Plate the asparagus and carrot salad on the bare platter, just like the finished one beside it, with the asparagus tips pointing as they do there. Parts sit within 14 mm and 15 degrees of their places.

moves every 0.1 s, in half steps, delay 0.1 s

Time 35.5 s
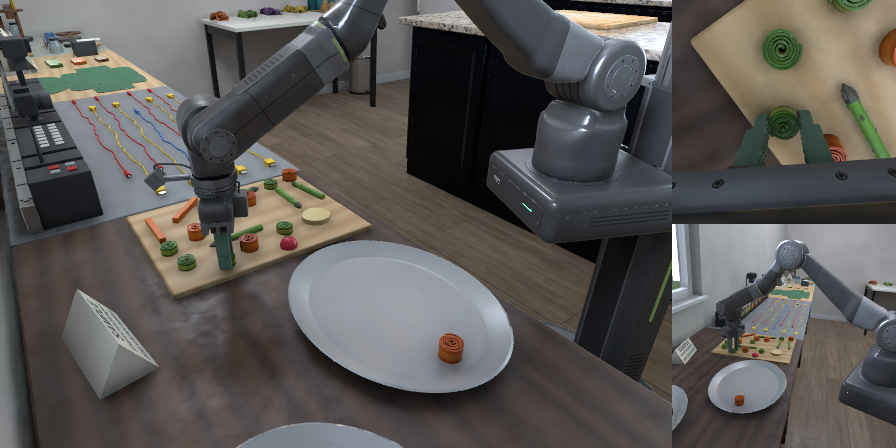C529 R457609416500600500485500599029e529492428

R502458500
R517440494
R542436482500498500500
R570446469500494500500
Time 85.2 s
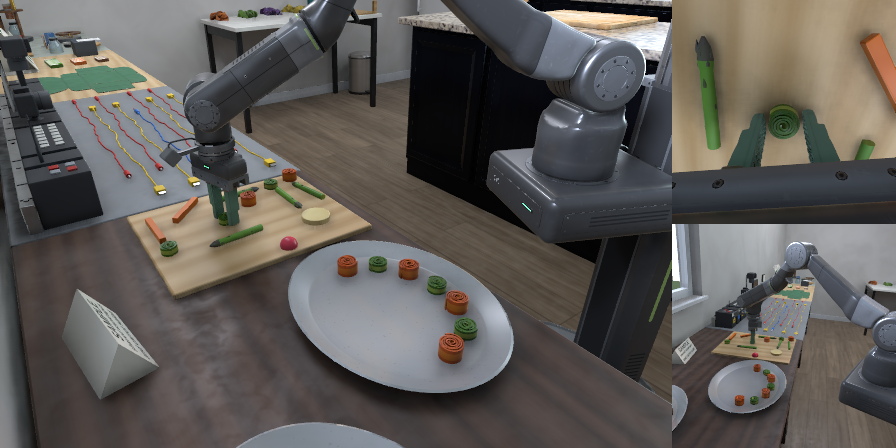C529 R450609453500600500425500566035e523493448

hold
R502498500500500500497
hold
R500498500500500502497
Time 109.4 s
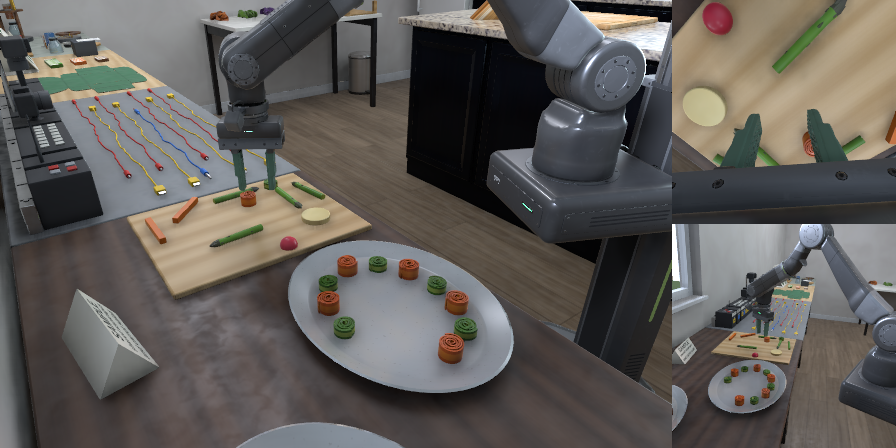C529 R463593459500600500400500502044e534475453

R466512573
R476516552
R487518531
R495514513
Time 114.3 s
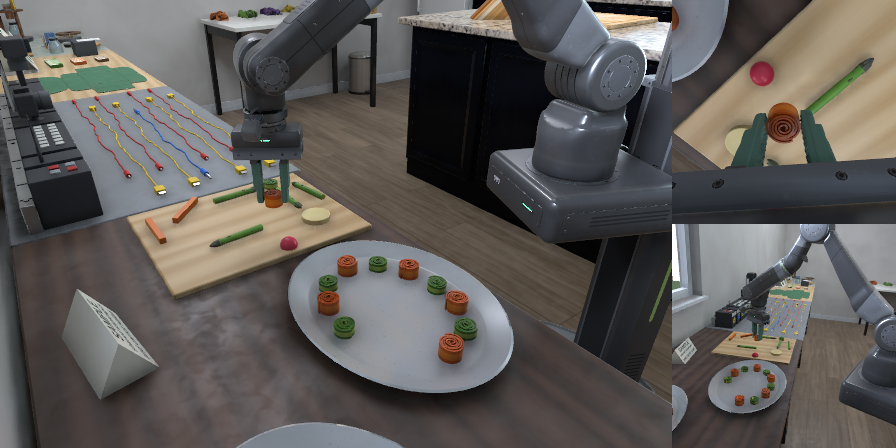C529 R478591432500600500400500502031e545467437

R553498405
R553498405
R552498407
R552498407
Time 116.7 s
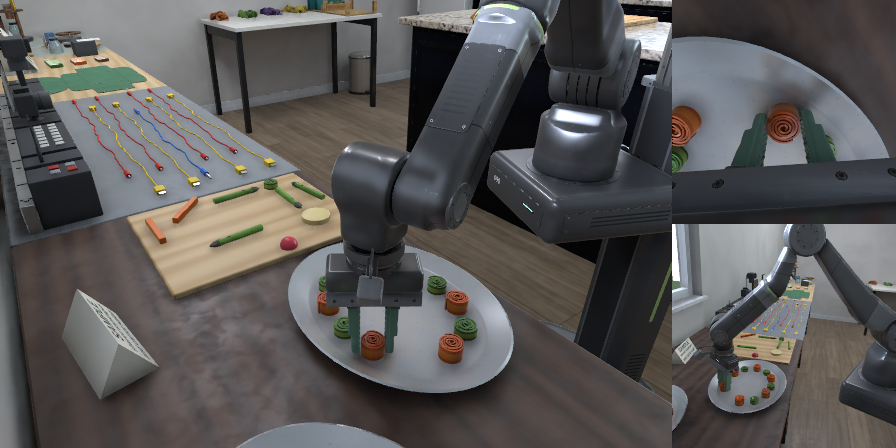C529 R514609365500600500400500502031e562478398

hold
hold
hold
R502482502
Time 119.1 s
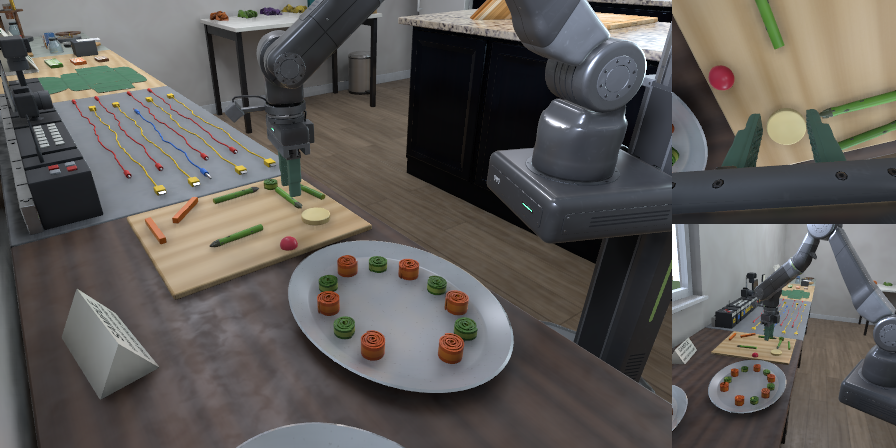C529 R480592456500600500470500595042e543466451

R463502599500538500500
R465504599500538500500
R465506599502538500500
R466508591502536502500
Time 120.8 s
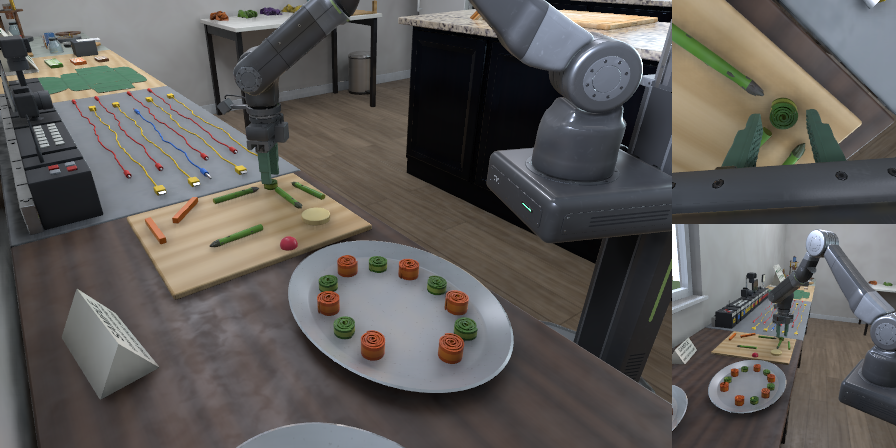C529 R467607492500600500520500598042e528482471

hold
R502502500
hold
hold
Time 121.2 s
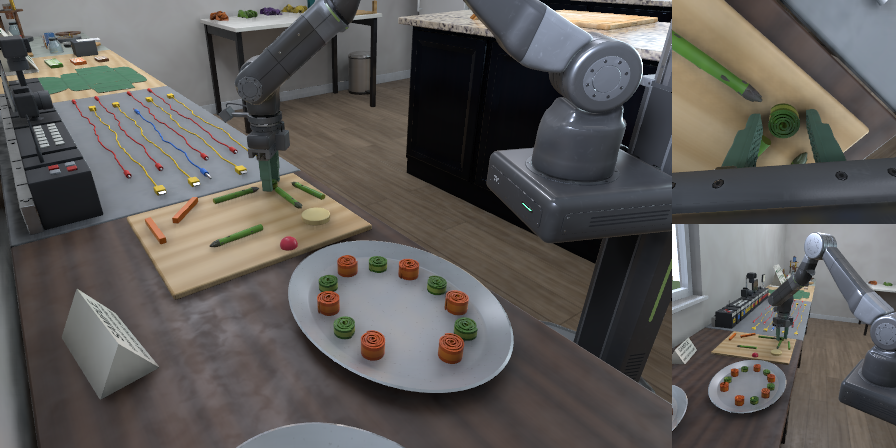C529 R467609492500600500520500598042e527483471

R502498498500500500497
R502498498500500500496
hold
R500498500500500502497
hold
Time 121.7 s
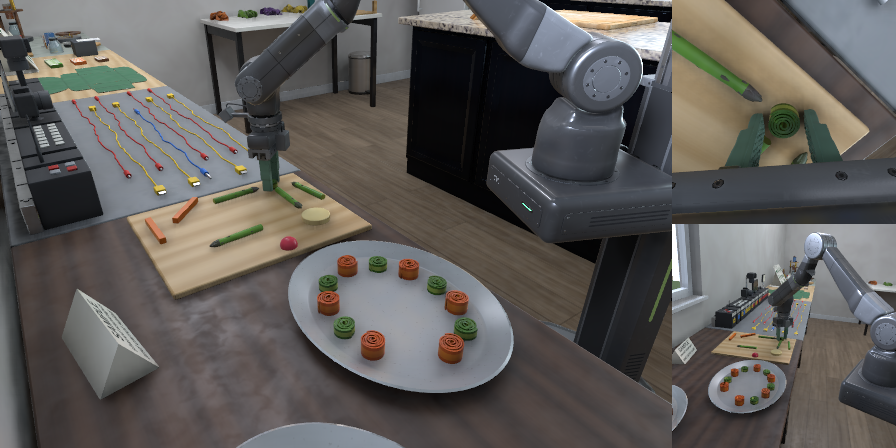C529 R466609492500600500520500598035e527483471

R502498500500500500497
hold
R502498498500500500497
hold
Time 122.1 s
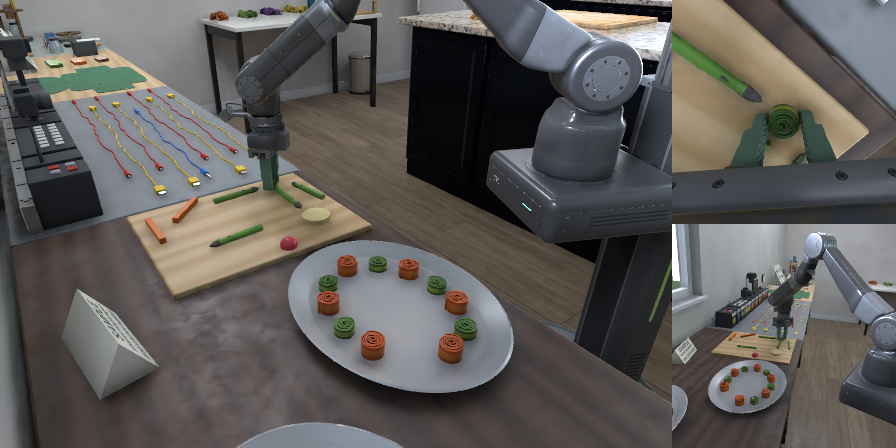C529 R466609492500600500520500598030e527483471

R502498500500500500497
R502498500
hold
R502494498
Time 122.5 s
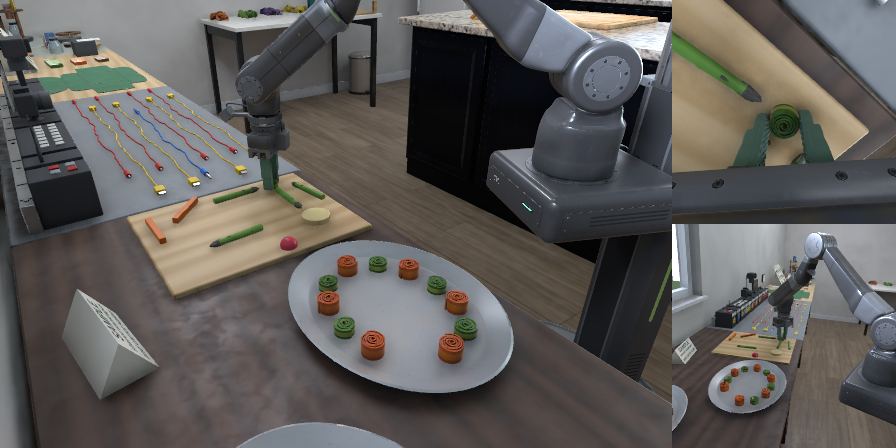C529 R467609492500600500520500598029e527483471

R502472498
R503448494
R513436473
R526440447
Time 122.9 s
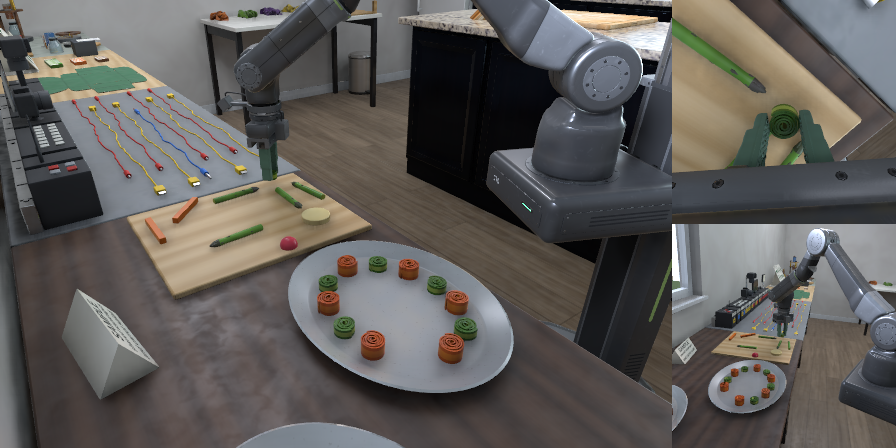C529 R468599489500600500520500598029e532476469

R537456424
R544472408
R547484403
R547490401
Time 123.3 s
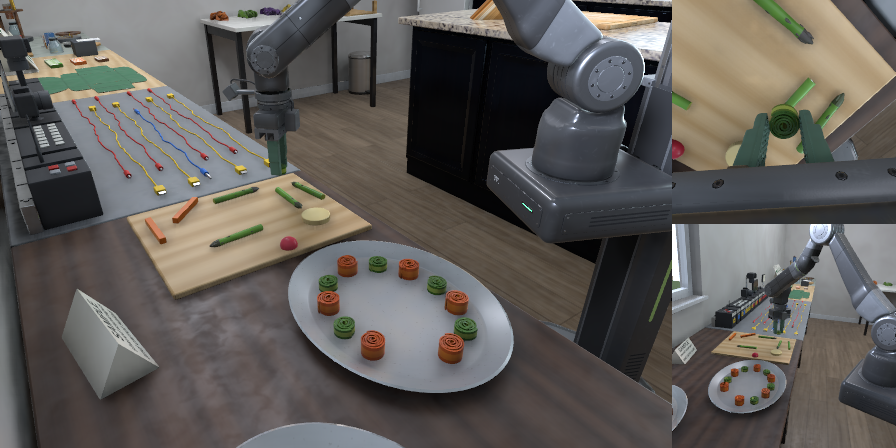C529 R476592470500600500520500598029e540467458

R545494402
R547496403
R547498403
R547498403
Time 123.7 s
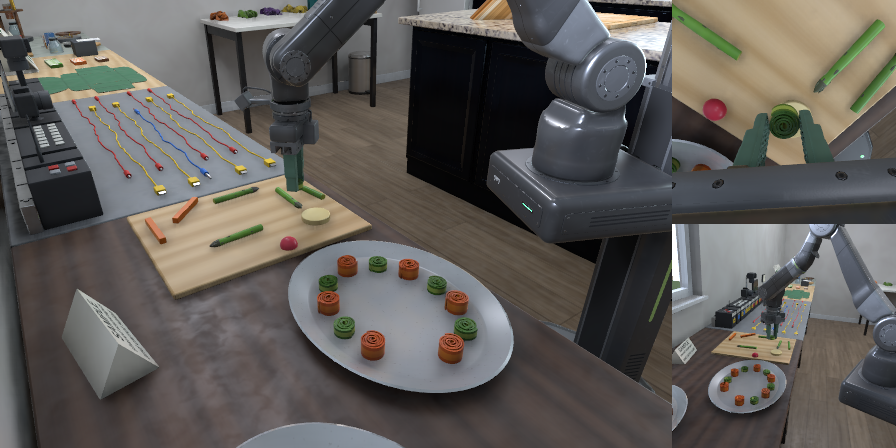C529 R486592448500600500520500598029e547463447

R545498402
R545498402
R547498403
R547498403
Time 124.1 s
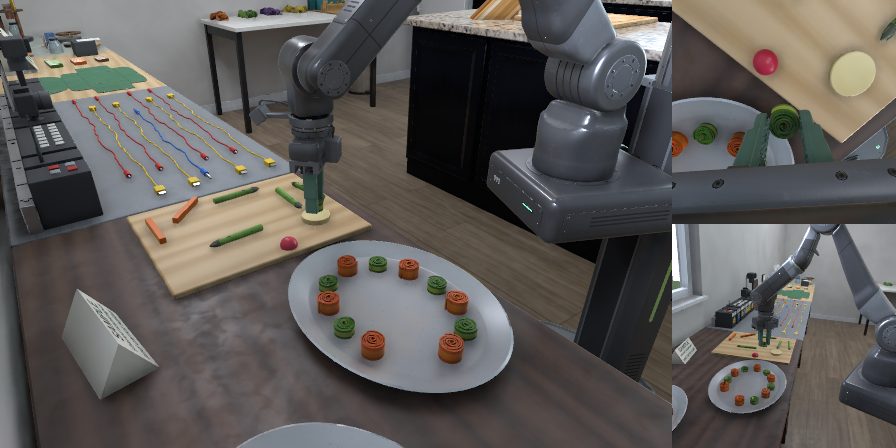C529 R496592426500600500520500598029e554461435

R547500403
R545500404
R545498404
R547498403
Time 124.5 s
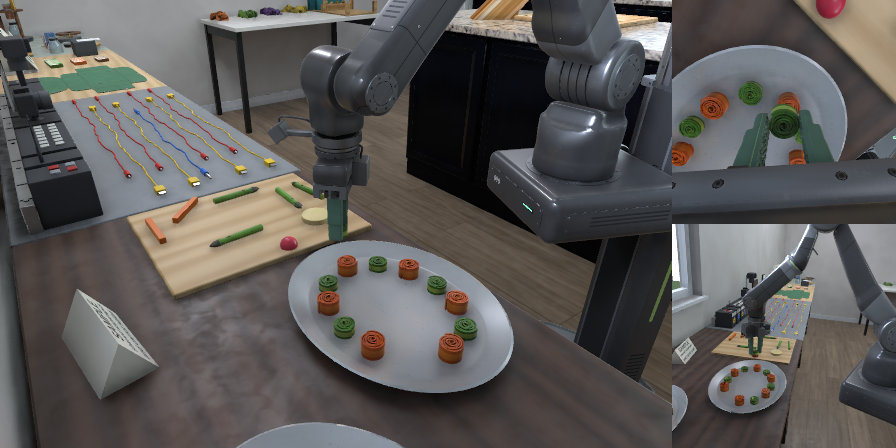C529 R505592407500600500520500598029e559461427

R547500403
R545502404
R545504404
R547508404
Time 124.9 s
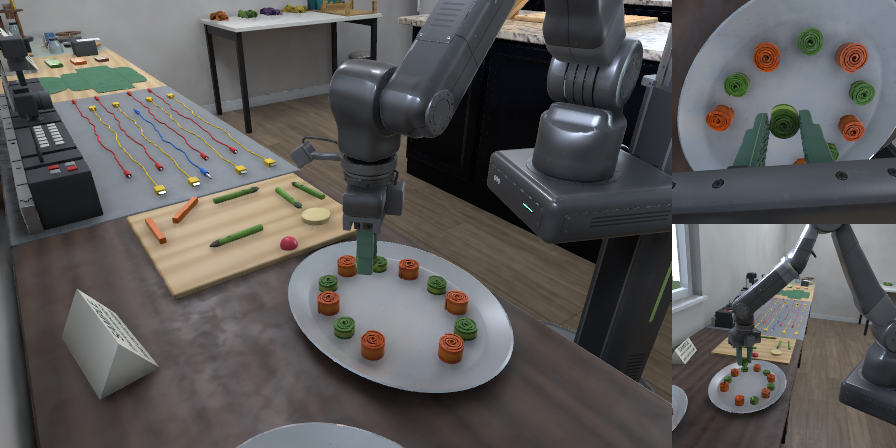C529 R516593382500600501520500598029e568463413

R544516406
R542524412
R534538429
R523548452
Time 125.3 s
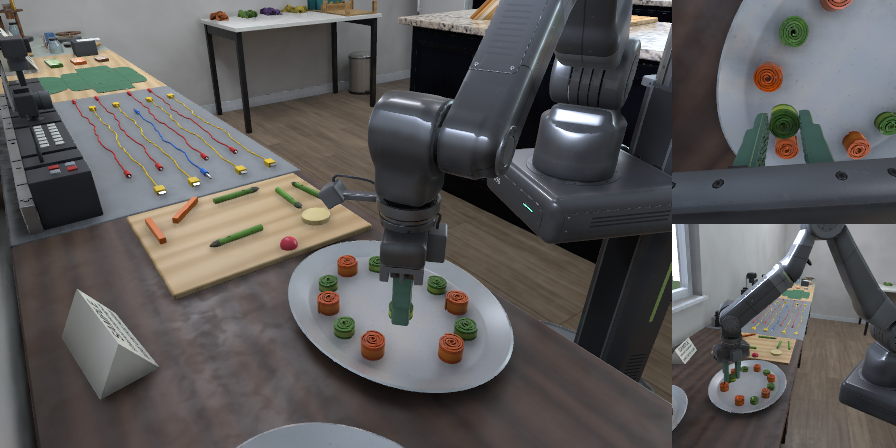C529 R524597364500600501520500598029e571467404

R513550477
R505544494
R500532502
R500520504
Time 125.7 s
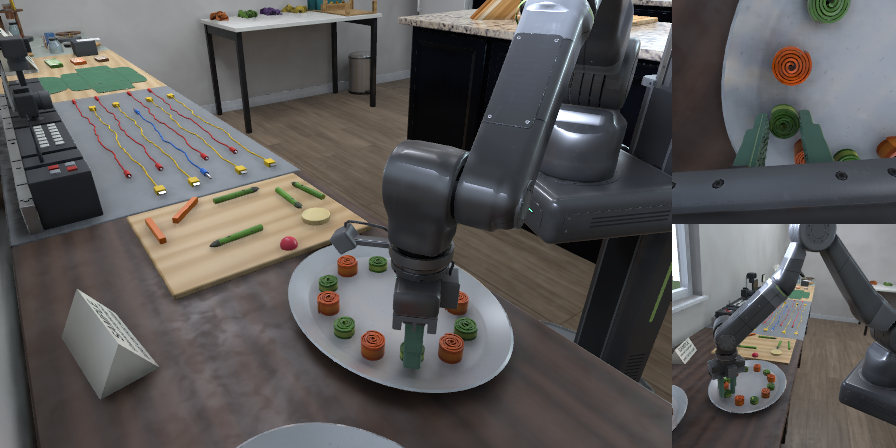C529 R526608359500600500520500598029e570476395

hold
R502500502
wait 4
R502498504
hold
hold
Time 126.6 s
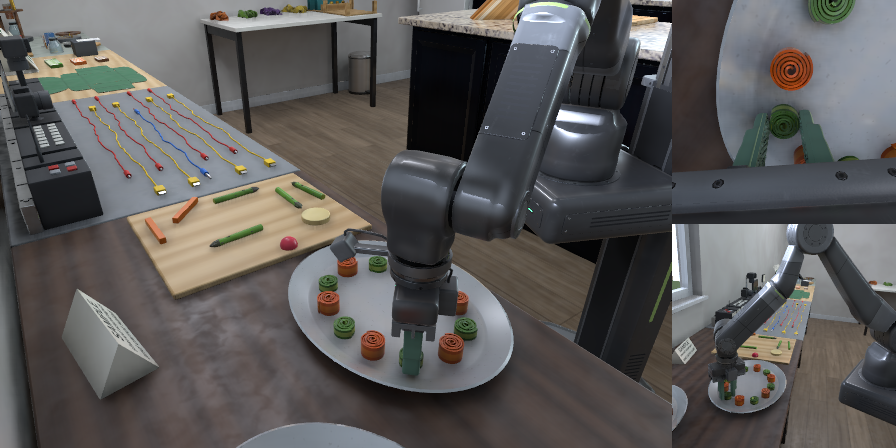C529 R526610360500600500520500598029e569476395

hold
R502498502500500500512
hold
hold
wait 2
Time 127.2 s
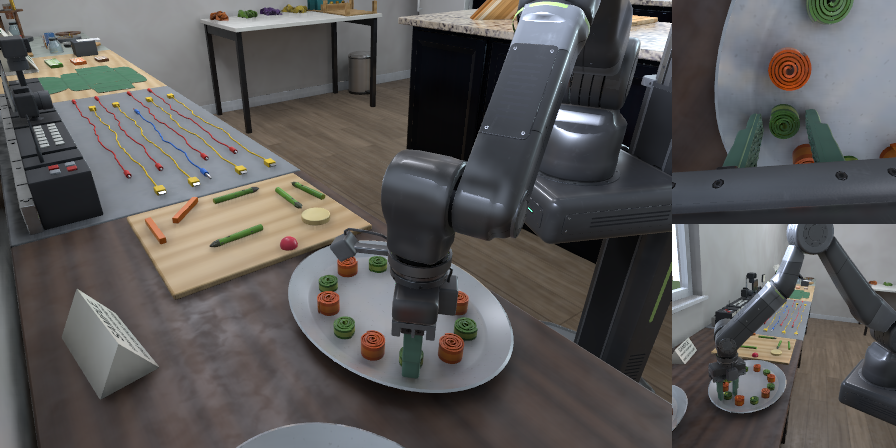C529 R526610360500600500520500598041e569476395

hold
R500484502
R502458502
R490440515500494500500
R472436535500484500500
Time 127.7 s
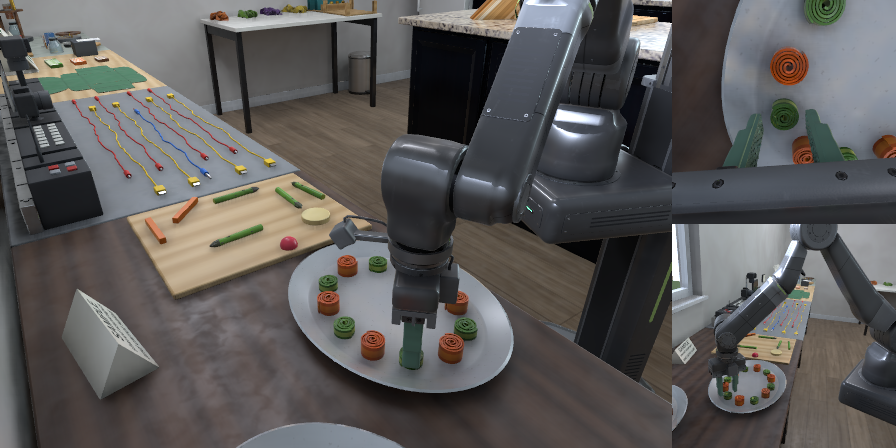C529 R525602361500600500518500598041e571472399

R452446555500478500500
R438462572500474500500
R431478579500474500500
R427486581500476500500
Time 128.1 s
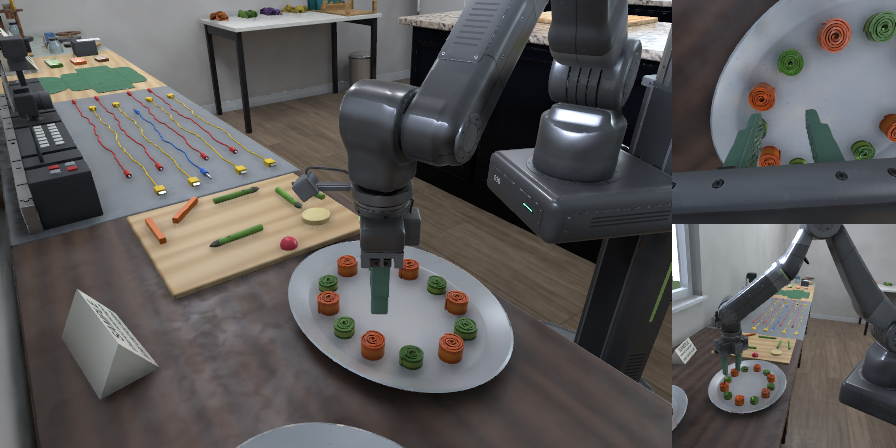C529 R514594373500600500502500600041e568467407

R427490583500476500500
R429494583500476502500
R429496583500476502500
R427498583502476500500
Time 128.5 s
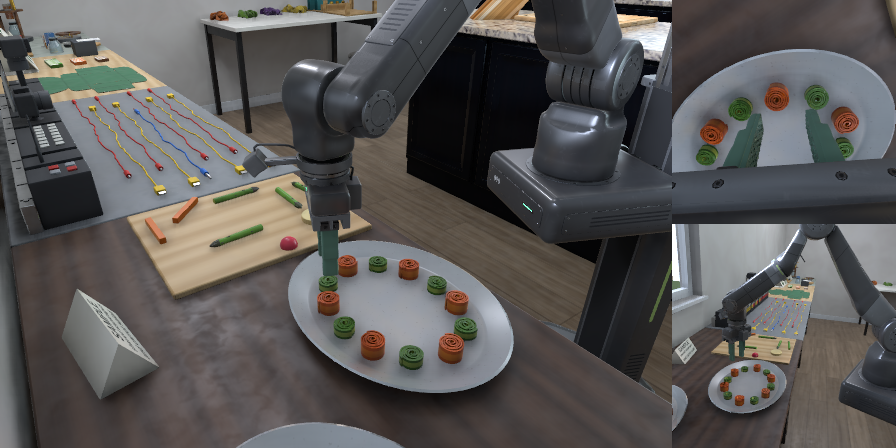C529 R496592393500600499481501598041e556467419

R427500583502474500500
R429500583500474502500
R429498583500476502500
R429500583500476500500
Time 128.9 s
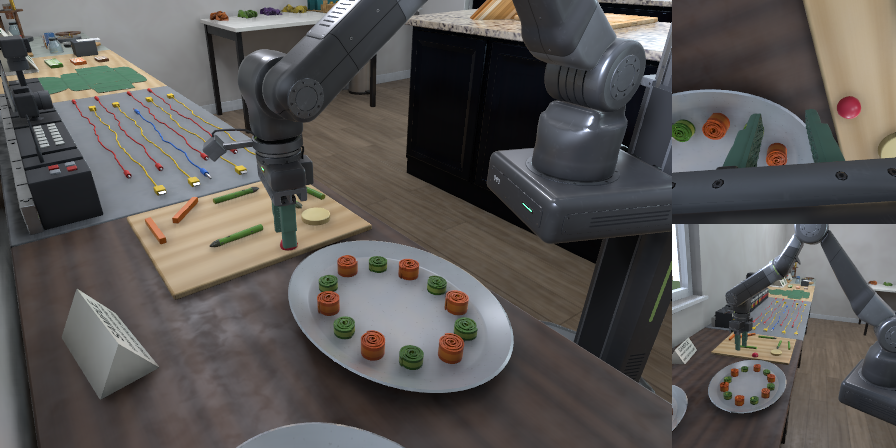C529 R481592409500600500464500593041e548470426

R427504583500476500500
R427504583502476502500
R433508575502476502500
R445512564500478500500
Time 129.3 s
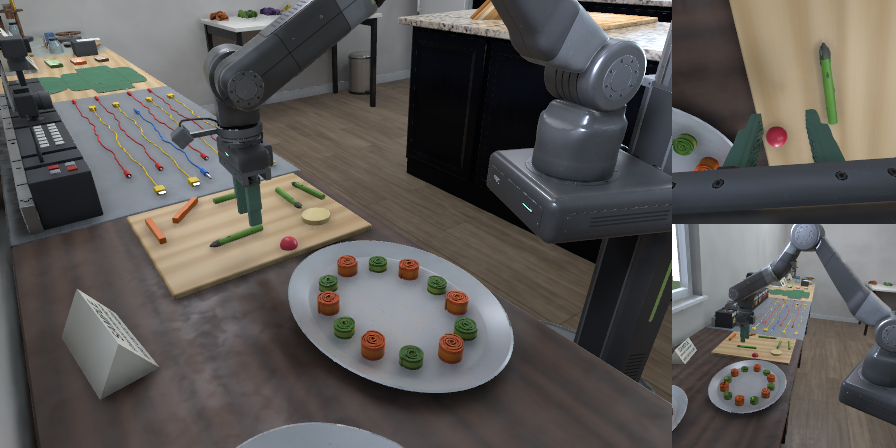C529 R463594429500600500446500584041e536477437

R461516546500482500500
R477520528500490502500
R491516513500496502500
hold
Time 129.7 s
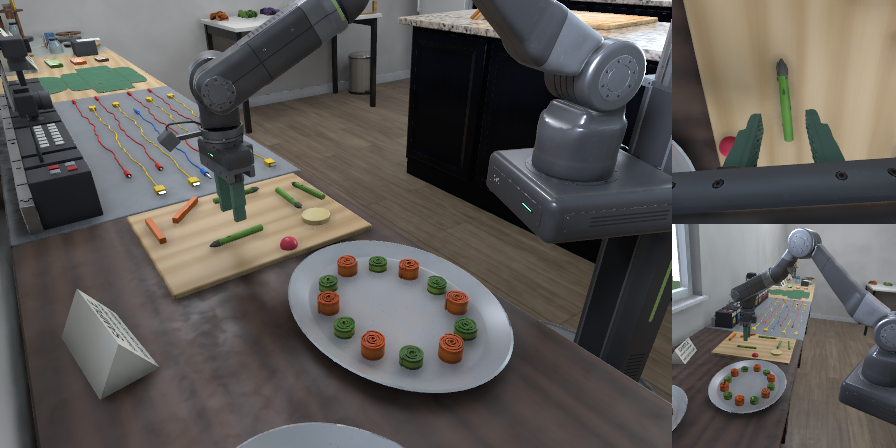C529 R457598437500600499438500579041e531482441

hold
hold
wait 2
R502498498
hold
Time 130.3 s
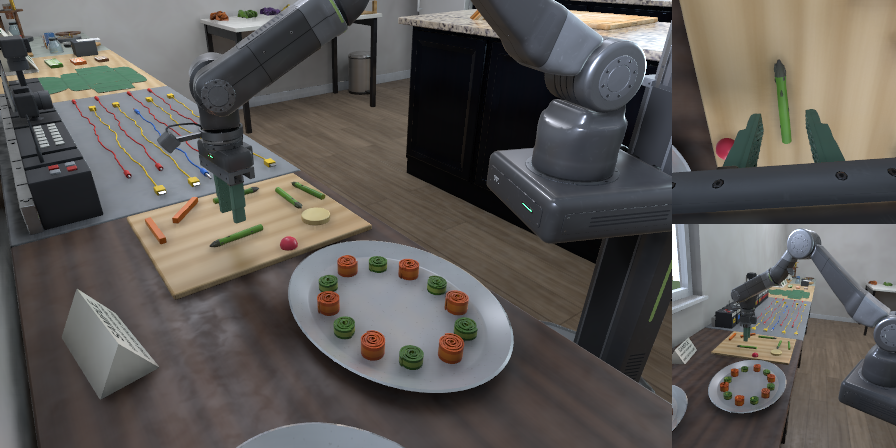C529 R457598436500600500438500579041e531482440

hold
hold
R502512500500500500483
R502528500
R500538500
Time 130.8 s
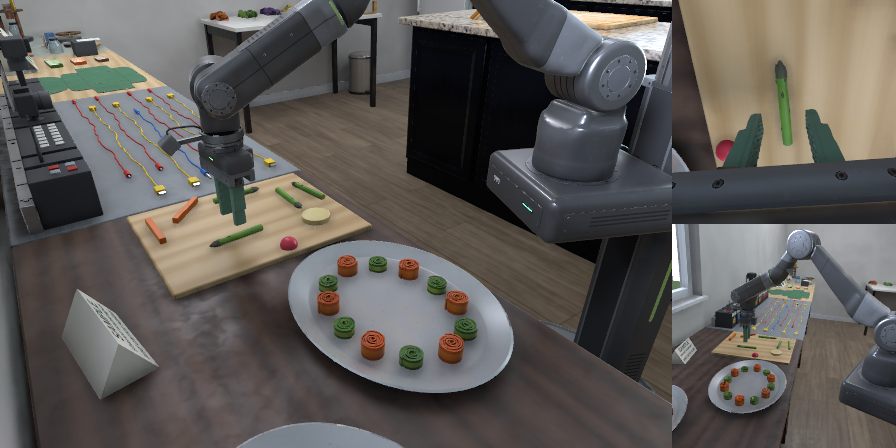C529 R457601436500600500438500579041e530484440

R500540500
R502534500
R502524500
R502510500
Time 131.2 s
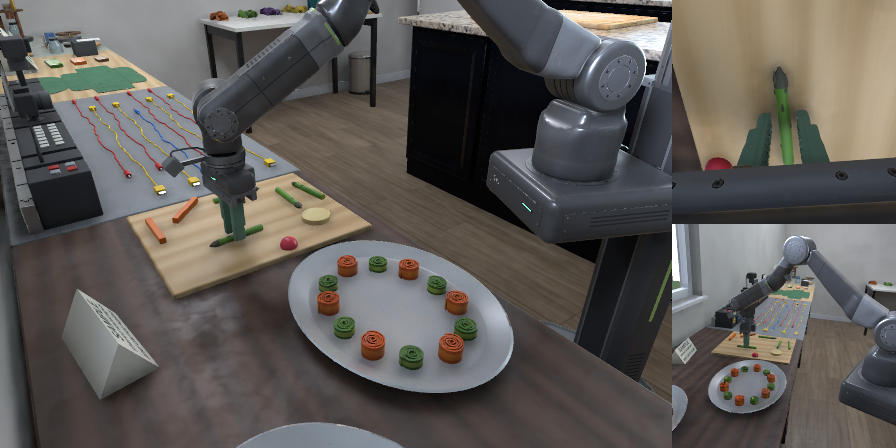C529 R457609436500600500438500579024e527489439

hold
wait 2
R502500502500500500497
hold
hold
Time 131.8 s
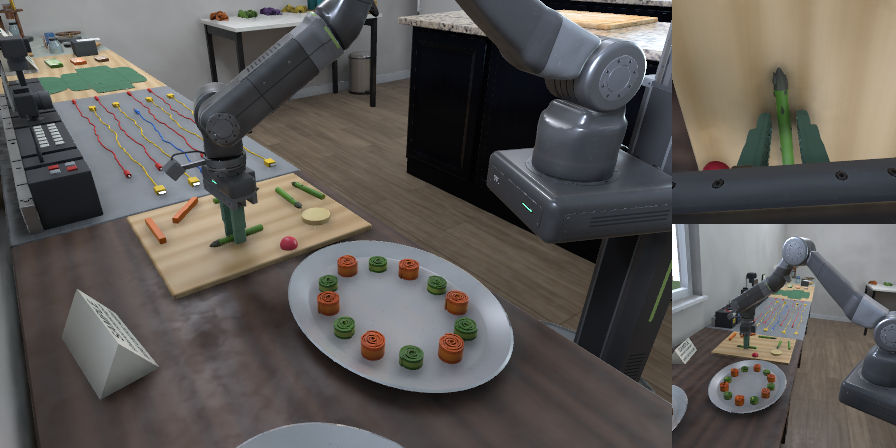C529 R457609436500600500438500579023e527489439

hold
R500498500500500500497
hold
R502498500500500500497
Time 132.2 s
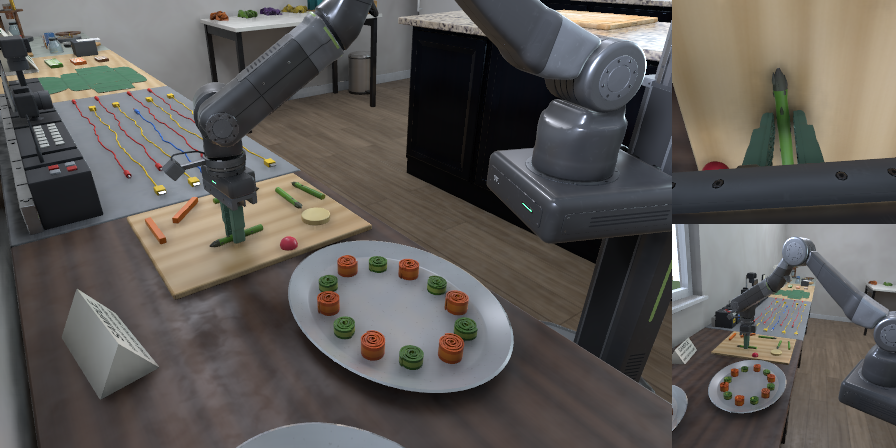C529 R457609436500600500438500579018e527489439

hold
R502498500500500500497
hold
R502498500500500500497
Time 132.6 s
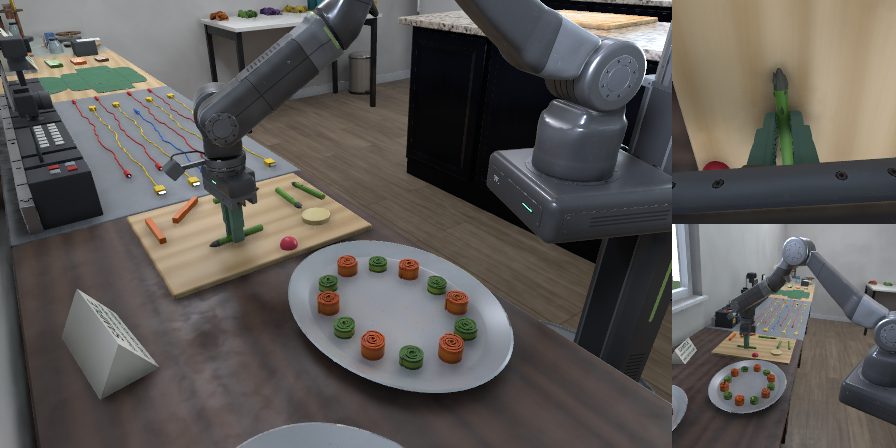C529 R457609436500600500438500579012e527489439

hold
R502484500
R502458500500500500496
R515440492500512500508
R539436478500534500500
R562446463500550500500
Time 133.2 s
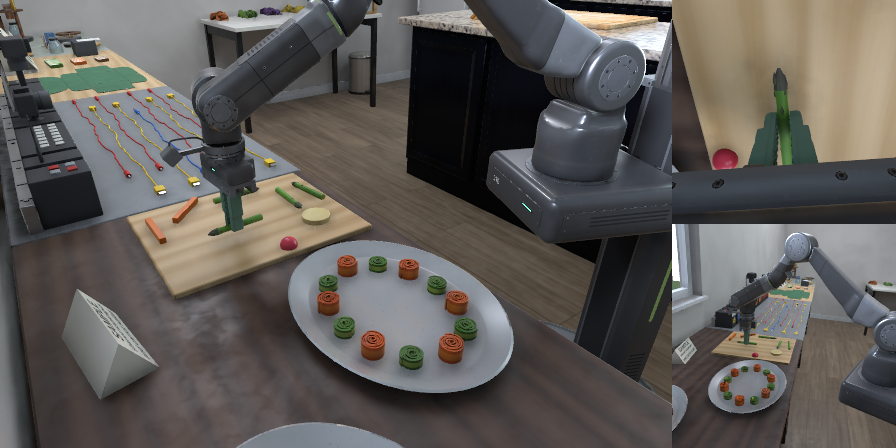C529 R458602435500600500441500581011e530484439

R582462451500554500500
R591478444500554500500
R593488442500556500500
R593492444500556498500
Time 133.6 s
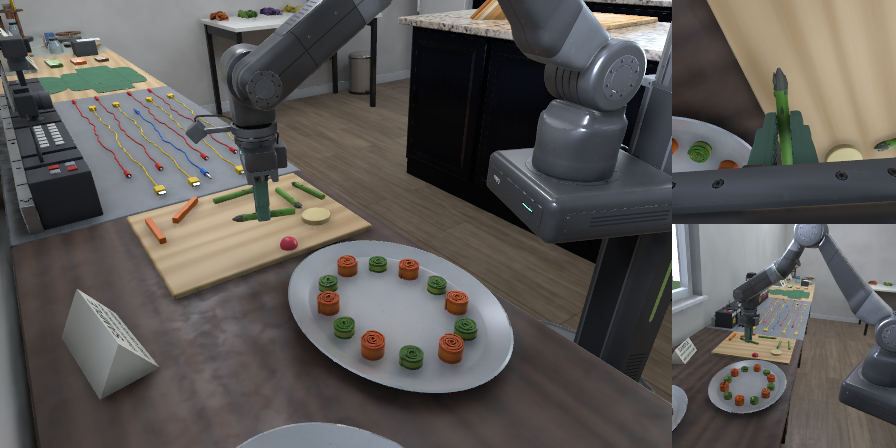C529 R474593425499600500477500597012e542471435

R593496444500554498500
R593498444498554500500
R595500442498556500500
R595502444500556500500
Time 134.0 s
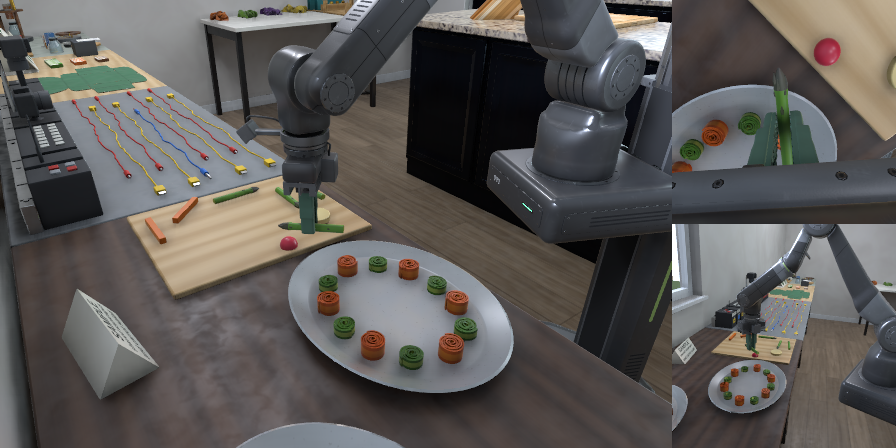C529 R497592410499600500524500597012e557462426

R593506444500554500500
R593512444498554500500
R590522445498556498500
R578532452498554498500
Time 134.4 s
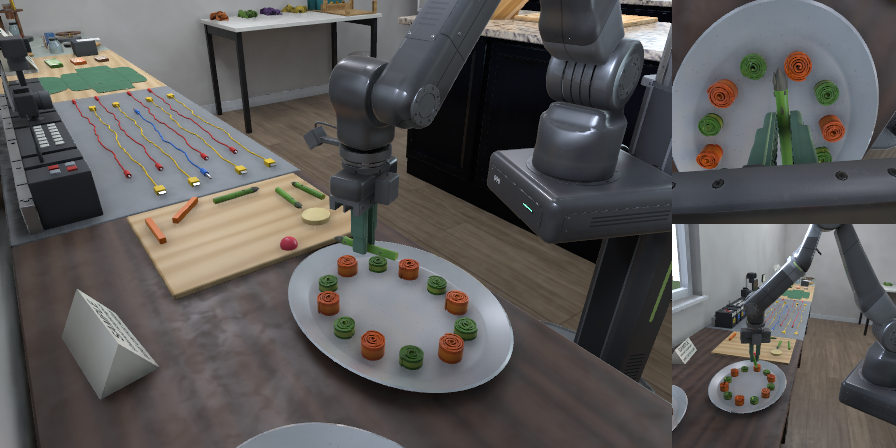C529 R518595397499600500562500578012e567460418

R560544464500548500500
R536550480500536500500
R515548494
R504540500
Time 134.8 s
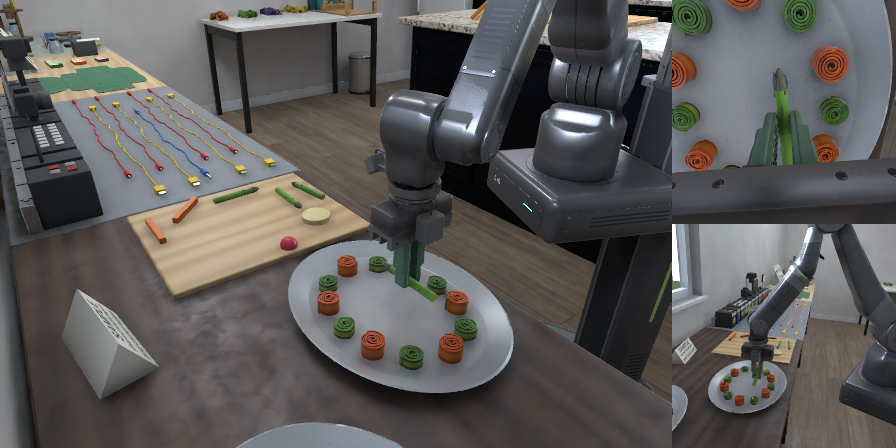C529 R529603390500600501582500557012e569464411

R500526502
R500514502
hold
hold
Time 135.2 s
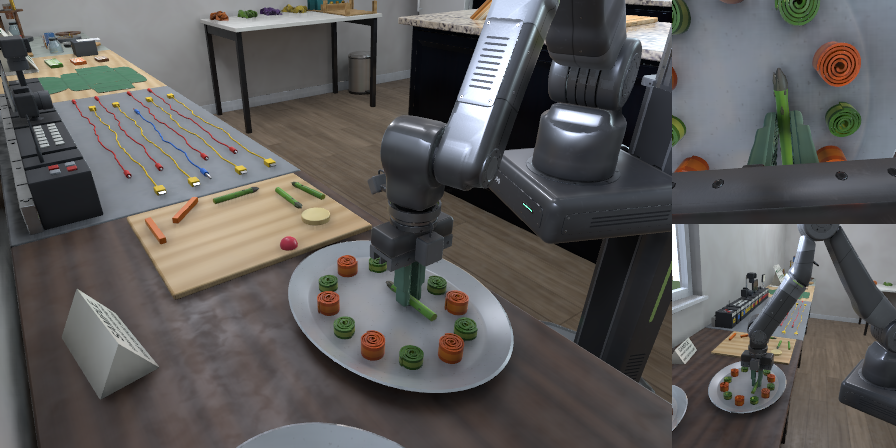C529 R529610390500600500583500556012e566468407

hold
hold
hold
R500498504
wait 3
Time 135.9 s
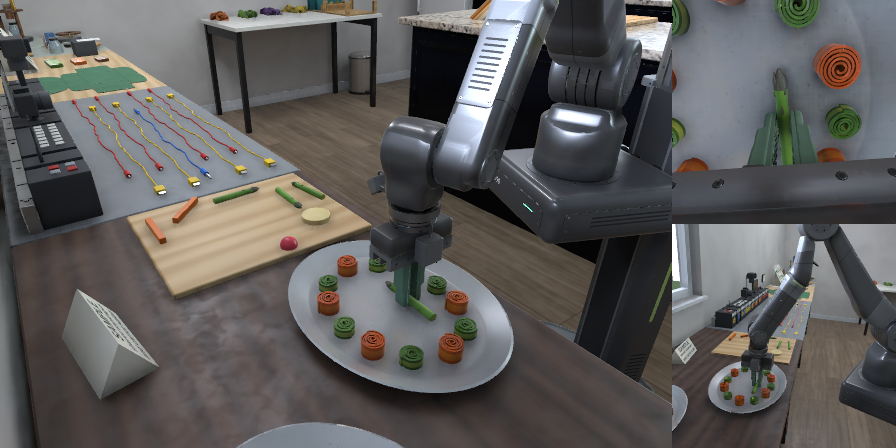C529 R529610391500600500583500556012e565468407

R502498502500500500512
hold
hold
hold
hold
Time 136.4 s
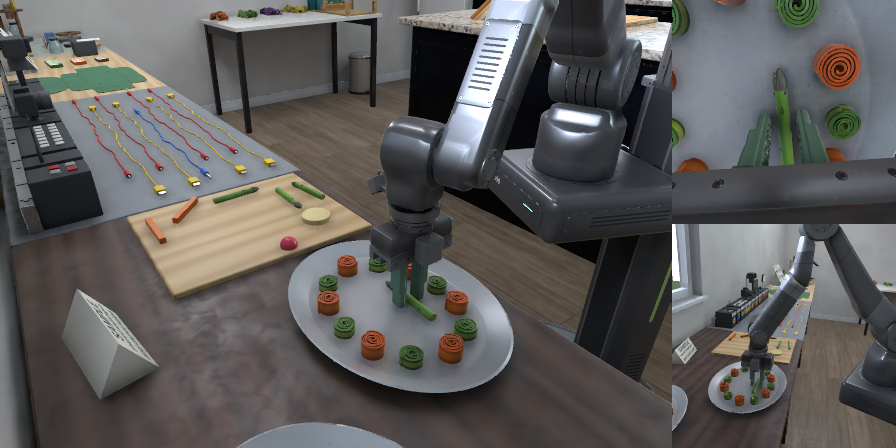C529 R529610391500600500583500556024e565468407

hold
R502484502
R502460502
R495442513
R480436536
R465444559
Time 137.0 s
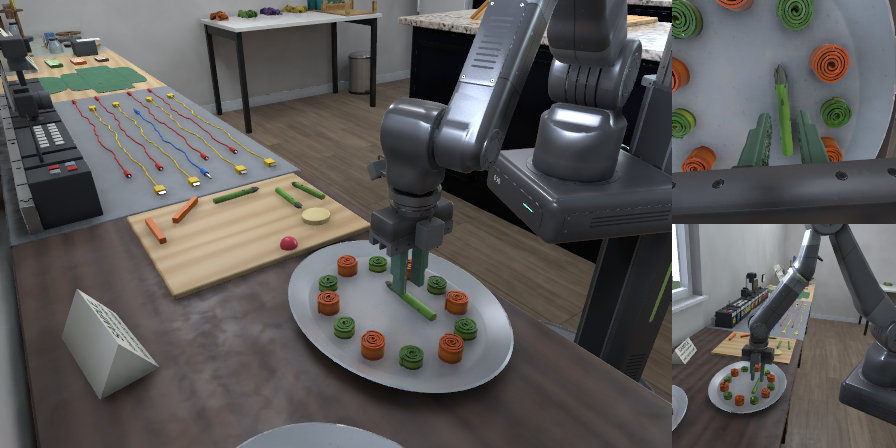C529 R528601393500600500583500556024e569461415

R455460578500502500500
R450476587
R446486591
R446490591
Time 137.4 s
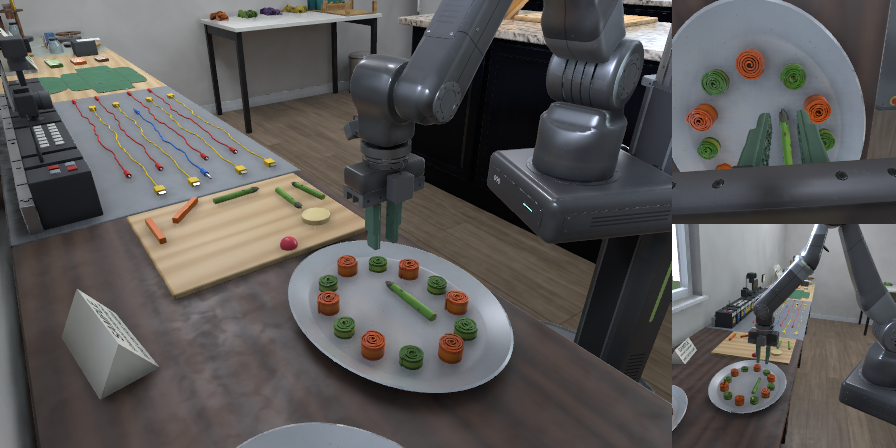C529 R517593410500600500584500555024e564457427

R446494591
R446496591
R448498591
R448498591
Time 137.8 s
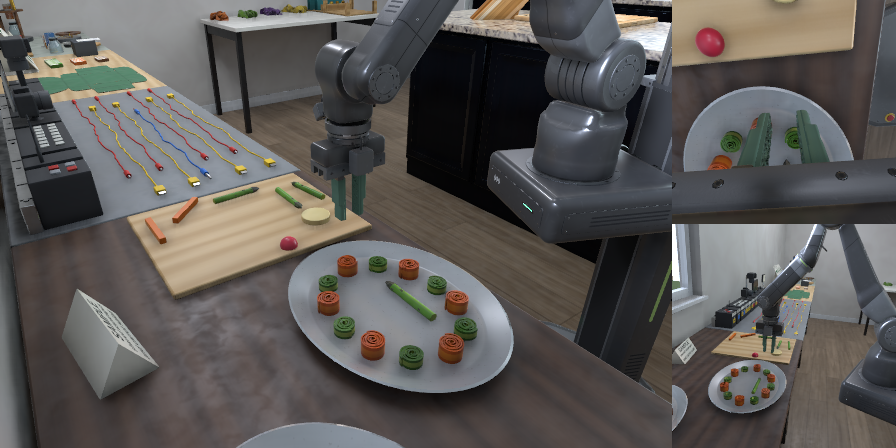C529 R505592430500600500584500555024e557458438

R446498591
R448500591
R448502591
R446504591
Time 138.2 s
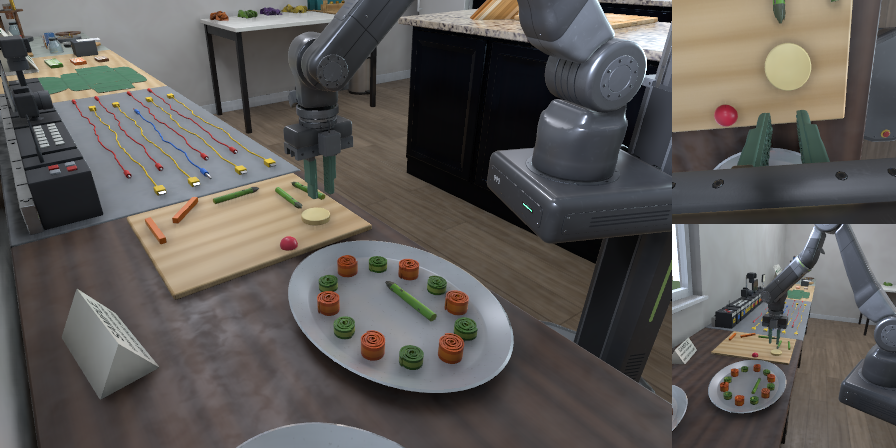C529 R493592450500600500583500555024e549461449

R446506591
R451508583
R458512570
R470516549
